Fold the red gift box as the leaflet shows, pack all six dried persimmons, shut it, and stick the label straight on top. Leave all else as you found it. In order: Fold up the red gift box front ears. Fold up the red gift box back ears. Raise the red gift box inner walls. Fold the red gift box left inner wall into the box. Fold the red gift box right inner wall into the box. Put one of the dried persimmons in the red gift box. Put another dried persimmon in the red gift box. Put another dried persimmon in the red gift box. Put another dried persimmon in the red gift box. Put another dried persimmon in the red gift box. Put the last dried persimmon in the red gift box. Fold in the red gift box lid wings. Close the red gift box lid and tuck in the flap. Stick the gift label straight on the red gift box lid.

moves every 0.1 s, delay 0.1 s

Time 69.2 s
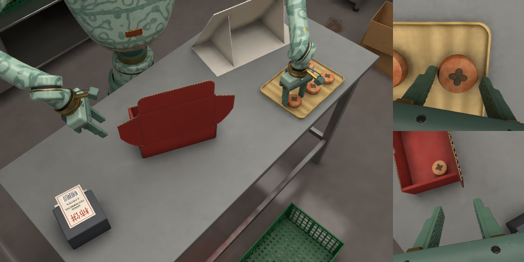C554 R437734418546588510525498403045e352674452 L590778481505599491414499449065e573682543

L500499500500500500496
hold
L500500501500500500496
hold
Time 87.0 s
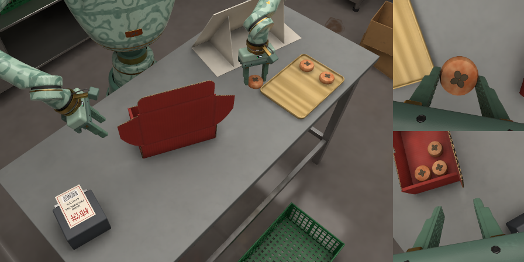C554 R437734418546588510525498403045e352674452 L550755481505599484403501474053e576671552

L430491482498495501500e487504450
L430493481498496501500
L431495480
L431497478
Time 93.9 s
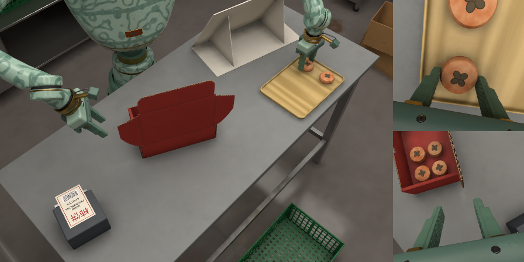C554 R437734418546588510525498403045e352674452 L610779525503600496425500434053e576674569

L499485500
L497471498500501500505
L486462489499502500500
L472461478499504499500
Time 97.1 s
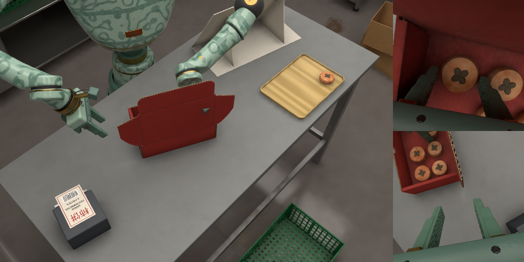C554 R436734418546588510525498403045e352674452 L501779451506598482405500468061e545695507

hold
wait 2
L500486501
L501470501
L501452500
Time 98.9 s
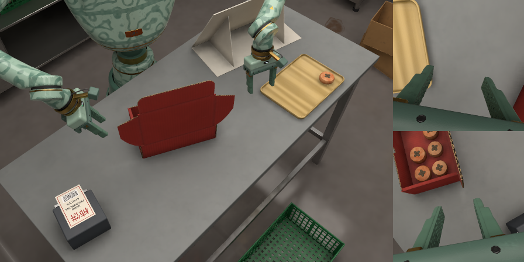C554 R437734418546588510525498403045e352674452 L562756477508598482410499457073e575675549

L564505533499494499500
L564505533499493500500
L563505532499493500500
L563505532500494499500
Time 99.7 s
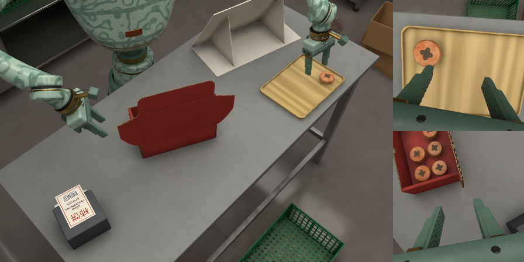C554 R437734418546588510525498403045e352674452 L614761503512598482419499442073e577671568

L531502516500497499500
L516500508
hold
hold
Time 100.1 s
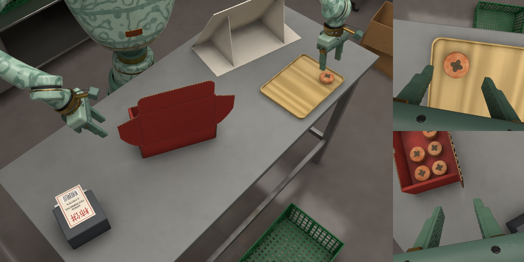C554 R437734418546588510525498403045e352674452 L625761509513598482421499439073e576672566

hold
L501515500
L501530500
L500536499
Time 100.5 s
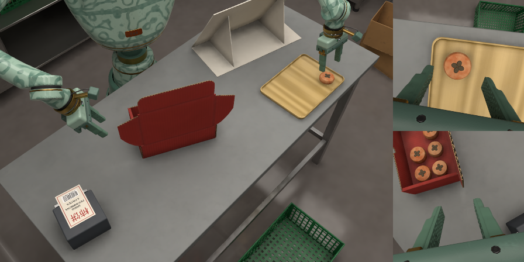C554 R436734418546588510525498403045e352674452 L626765509513598482421500439073e576673565

L500532499500500500496
L500523500
L500513501500500500496
L499506500500500500496
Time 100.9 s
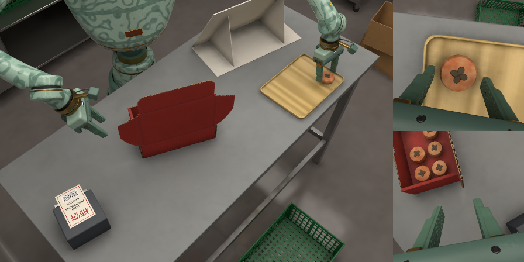C554 R437734418546588510525498403045e352674452 L626777509513598483421500439067e575681558

L500502500500500499496
L500500500500500499496
L500499500499500500496
L499499500499500500496
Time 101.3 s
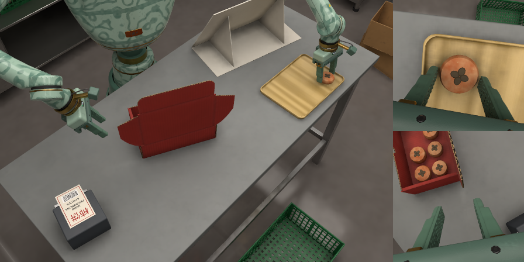C554 R437734418546588510525498403045e352674452 L626778509514598483421500439059e574682557

L500500501500500500496
L500500500500500500496
L500500500500500500496
L499499500500500500496
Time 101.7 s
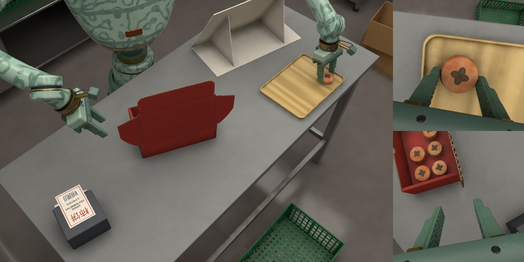C554 R436734418546588510525498403045e352674452 L626778509513597482421500439054e574682557

hold
L500499501500500500496
L500497501500500500505
L500485500
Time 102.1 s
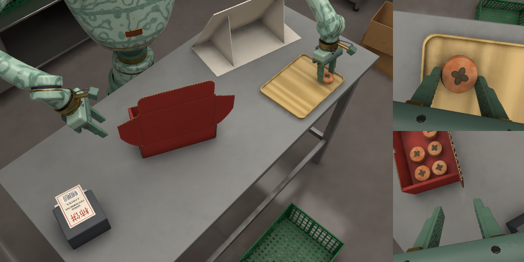C554 R437734418546588510525498403045e352674452 L626778509513597482421500439051e574682557

L497471499
L482461494500501500505
L463461488500503501500
L446472483501505501500
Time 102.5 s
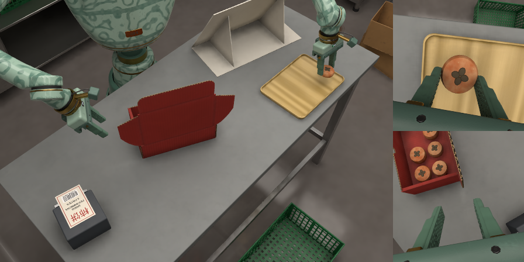C554 R437734418546588510525498403045e352674452 L621766507514597482420500440050e576675564

L436484479501507501500
L432491477501507501500
L430492477500507501500
L430492477500506501500e501501490
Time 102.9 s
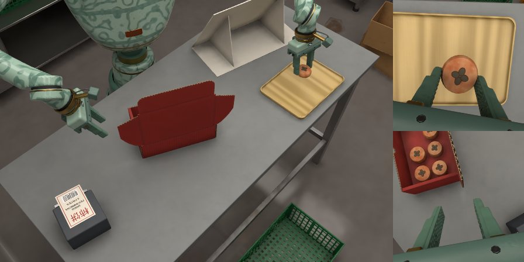C554 R437734418546588510525498403045e352674452 L595759498512598482415500447050e576670570

L430492477501506501500e502501482
L430492476501507501500
L430492477501507501500
L430491477501507501500
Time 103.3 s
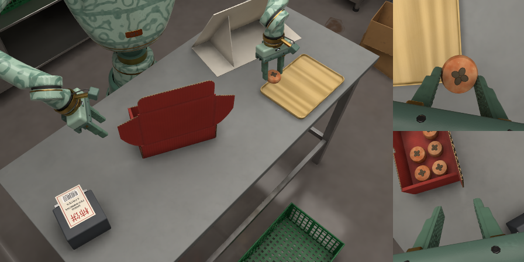C554 R437734418546588510525498403045e352674452 L566756489509598482411500455050e577671564

L431491477500507501500
L431492477500506501500
L431493478500506501500
L431493478501505501500
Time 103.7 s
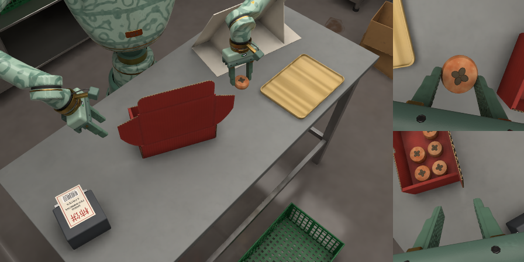C554 R437734418546588510525498403045e352674452 L537753480507598482407500463050e575675547

L431495477501504500500e475507439
L430497477500502500500e468506438
L434501478
L447518483
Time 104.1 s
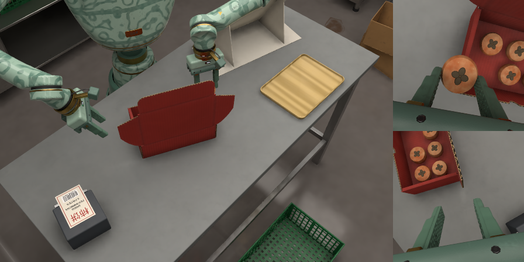C554 R437734418546588510525498403045e352674452 L509751470506598482405500467050e565678522

L464534488
L482544495
L495544499
L500540501
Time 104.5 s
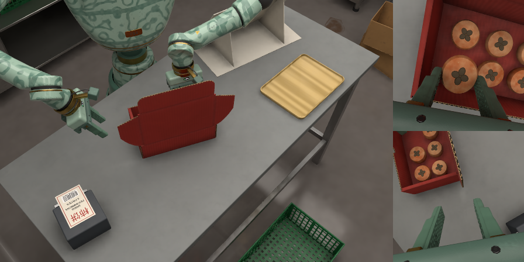C554 R436734418546588510525498403045e352674452 L495765466506598483406500467050e552688510

L501533501
L502523501
L502514501500500500510
L502507501
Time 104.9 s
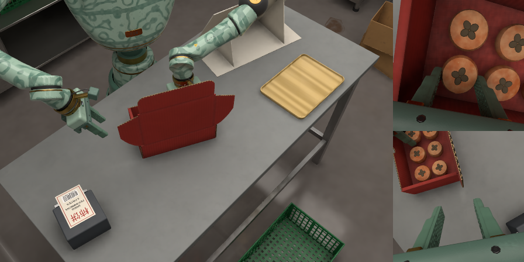C554 R436734418546588510525498403045e352674452 L495778466506598482405500467051e549696511

hold
hold
hold
hold
L500486500
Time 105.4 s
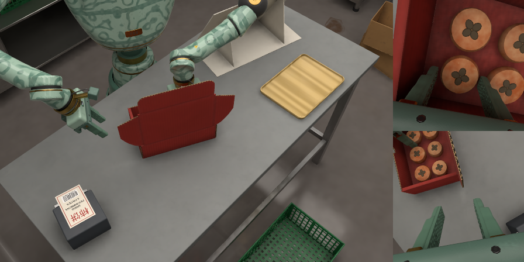C554 R436734418546588510525498403045e352674452 L496779466506598482405500467060e548697512

L500470500
L501455500499501500500
L504447501499503500485e516468498
L516447503498511500500e525466510
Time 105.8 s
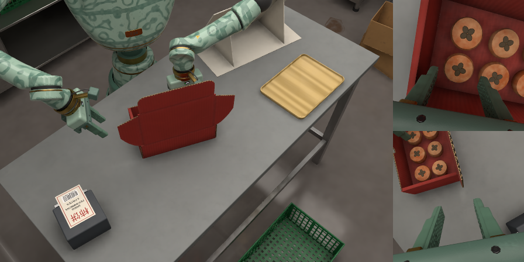C554 R436734418546588510525498403045e352674452 L496765466506598481405499468060e551691511

L530455506496521500500e534470528
L541467508494528501500
L546476509493532501500
L547480509493533500500
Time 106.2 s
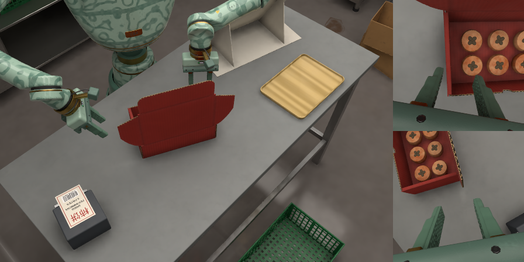C554 R437734418546588510525498403045e352674452 L509748468497596474400497499045e564679522

L546482508493533500500
L542483503493534501500
L537484495493534502500
L530485484494534502500
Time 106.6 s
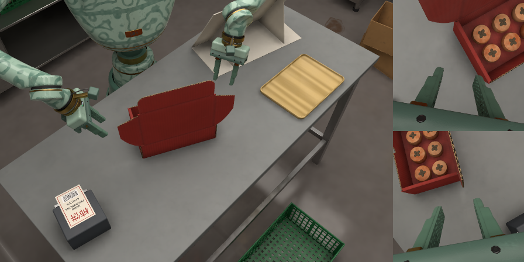C554 R436734418546588510525498403045e352674452 L527741470482593469411498546045e575673544

L523487475495533503500
L517488469496532503500
L514490470496531503500
L511491475497525503500
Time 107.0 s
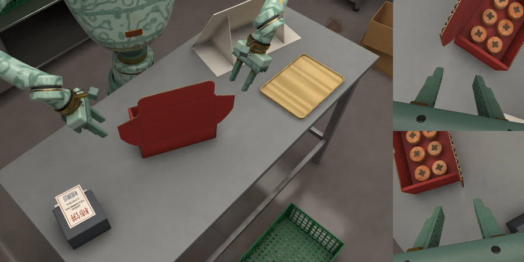C554 R436734418546588510525498403045e352674452 L537736459464590475442499581045e575672543

L507493483498518502500
L503496491498510501500
hold
hold
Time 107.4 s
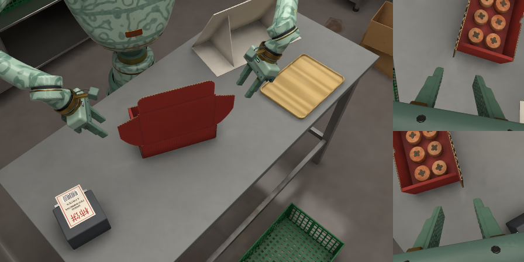C554 R436734418546588510525498403045e352674452 L539734453456588482462500592045e571674534

hold
R509503503 L492503497
R519506506 L482506492
R527509508 L474510489
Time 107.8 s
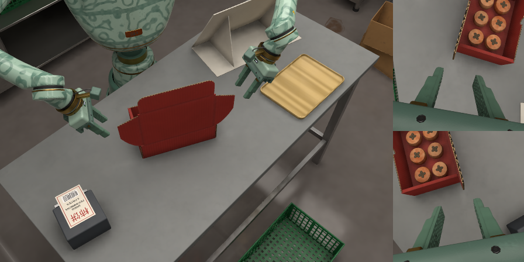C554 R439735419546588510525498403045e352674451 L537734452456588482461500592045e571674533

R530510509 L471510488e491504481
R528509508 L473509489e492501484
R521507507 L479506492e493502487
R511504504 L488503496
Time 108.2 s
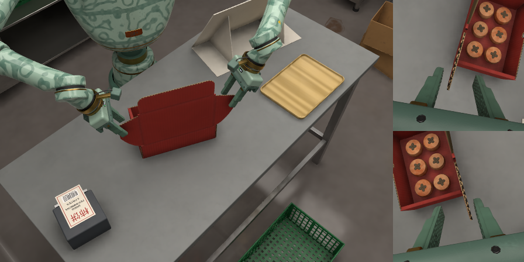C554 R451739422546588511525498403045e361677449 L526739447456588482461500592045e568676526

hold
R500499501
R500499501500500500460 L500500501500500500460
R500499500500500500460 L500500501500500500460
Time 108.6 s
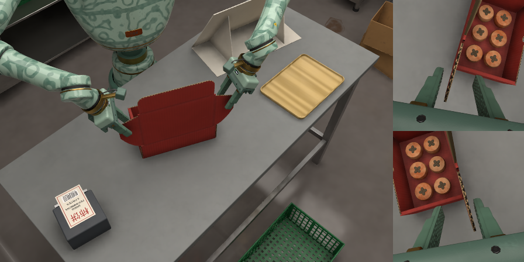C554 R452740423546588510525498403045e363677448 L524739446456588482461500592045e567676525

R500499500500500500460 L500500500500500500463
hold
hold
hold
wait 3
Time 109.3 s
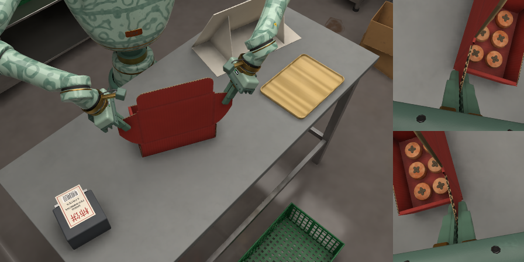C554 R452740423546588511525499403002e363677448 L524739446456588481461500592002e567677525

R501498501
hold
R501499501499500500500
hold
R500499501499502500500 L499499501501498500500
R500499503499509500500 L498499503501491500500
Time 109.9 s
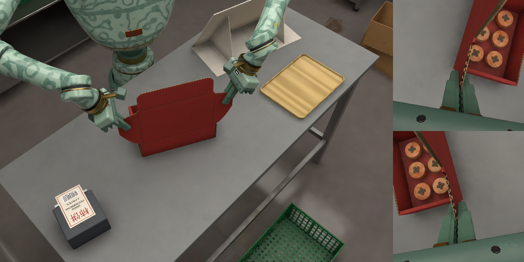C554 R452739423546588511525499403002e363677448 L524739446456588481461500592002e567677525

R500499505499517499500 L497499505501482500500
R500499509499526499500 L495499508501473500500
R500499511500533499500 L493500509501467500500
R502499512500538499500 L491500509502463500500
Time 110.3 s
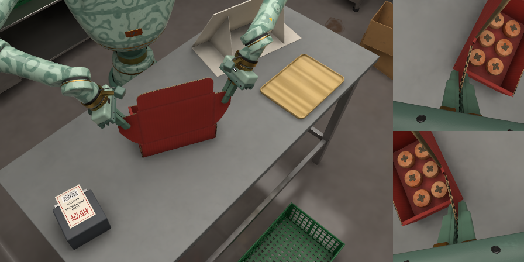C554 R452740424548588499503498400002e360676449 L523739448462588471441501581002e570675530

R504499512501540500500 L490500508502460501500
R506499511500541499500 L489500506501459501500
R507500510500541499500 L488500504501460500500
R508500509500540499500 L487500502501460501500
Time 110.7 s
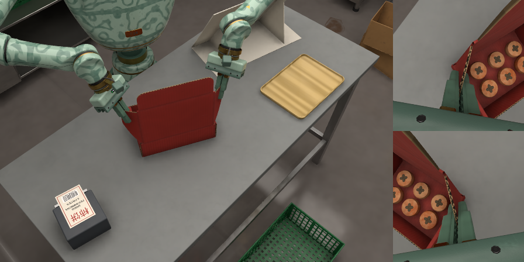C554 R453739429541588474448499415002e361676449 L520739451483588455407500536002e571674532

R509500508500539499500 L487500501501461501500
R510500506500537499500e542501493 L488500499501463501500
R510500505500533499500e541498495 L489500498501467501500e480500467
R508500503500525499500 L492499497500475501500
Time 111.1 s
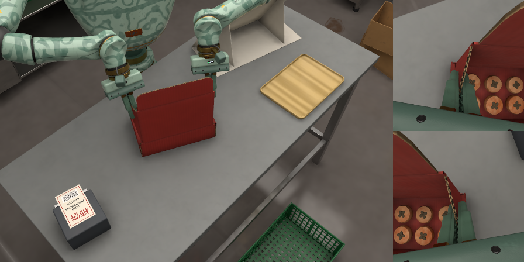C554 R457739432520588456410499457002e376677446 L515739451510588454402500479002e565677521

R505500502499515499540 L495499498500485501540
R500500500499498499540 L499499500500502500540
R495500499499482500540 L504500502500519500540
R490499498500468500519 L509500504500532500513
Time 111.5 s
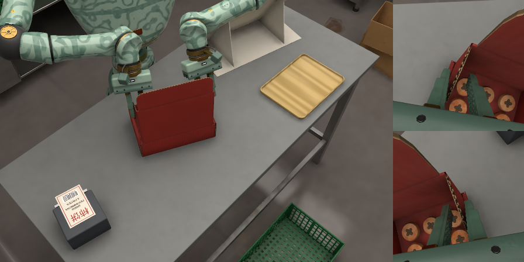C554 R459740433511587453403500477036e384677445 L513739451519588457409500459041e560676514

R488499498499461500500 L512499505500539500500
R483497499497461499500 L514497510497539500500
R478496502495465497500 L515496515494535501500
R473494507494473494500 L517494522491527502500
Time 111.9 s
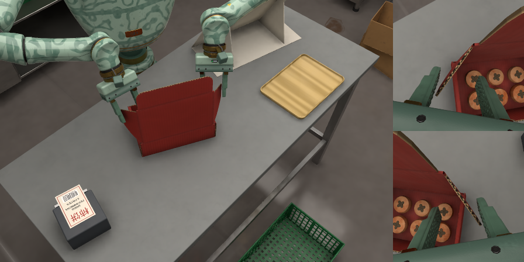C554 R454739432533587462425499433055e365677447 L517739453496588452400500508054e569675529

R470493509493480491500 L518493526489520503500
R475494504494482490500 L518494519489518504500
R481496496495480490500 L517496508489520505500
R487498490496479490500e476486514 L517498500490520506500
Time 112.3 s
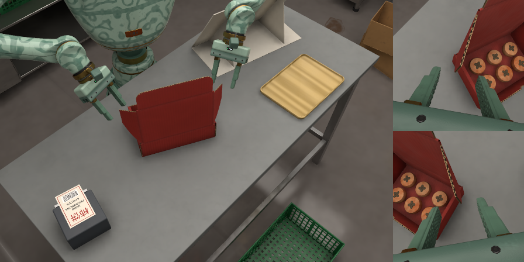C554 R443737435554579469452499412055e343677457 L524736462475580445409499540054e576673550

R493499488497481491500e487483506 L514499494492518505500
R498499488498484492500e498484499 L510499491493516504500
R500500488498485493500 L507500491494516504500
R499500487498485494500 L507501492494516505500e497516494
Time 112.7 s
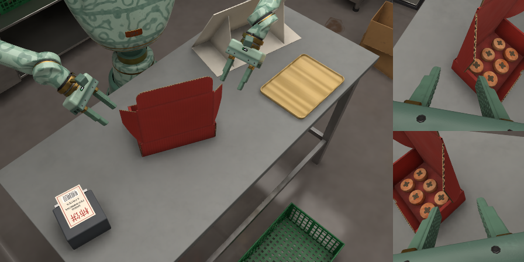C554 R439736431570570483477500403055e337671460 L530736460455570445422499562054e576672555

R500500487498484494500 L506501491494516506500e495522490
R506501486499479491500e508535501 L503501486494520508500
R512501484500474487500e522545496 L500501479492525510500
R520502488501474487500e534543491 L491502477493525510500e480532454
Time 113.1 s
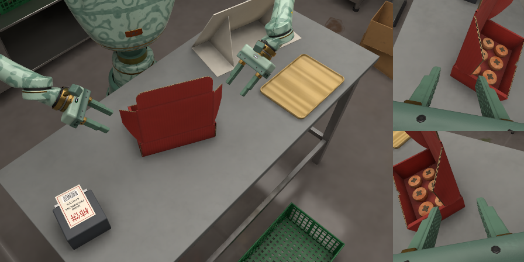C554 R440737424578562499501498400055e339676460 L533736456436561453440499580054e574680550

R528501496501479490500e540534489 L481502479495521508500e476530457
R531503505501486495500e536527493 L473504485498514504500e478525468
R530503510e526520497 L470504490e484521483
R528503512 L470504493500501500500e488518494
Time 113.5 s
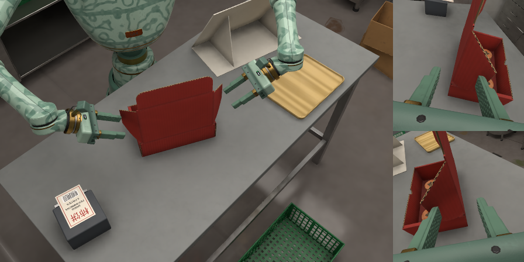C554 R450738422582550526531498405055e354691456 L527737447418550471467500594054e565692533

R528503513500501500497 L471502493e491513496
R526502511 L473502493500499500497
R524501510500500500489 L475501493500499500486
R521499508 L478500493
